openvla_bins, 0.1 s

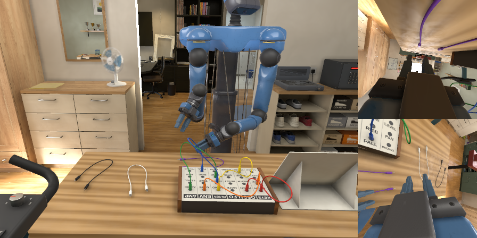R 6 44 1159, -46 86 -23, -73 -51 -46, 28. L 102 163 1285, -86 50 8, 11 35 -93, 28. Base. Camera 1469, 1 -94 -35

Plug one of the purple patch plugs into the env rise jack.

128 128 128 128 128 128 77 120 133 127 128 126 127 77 128 128 128
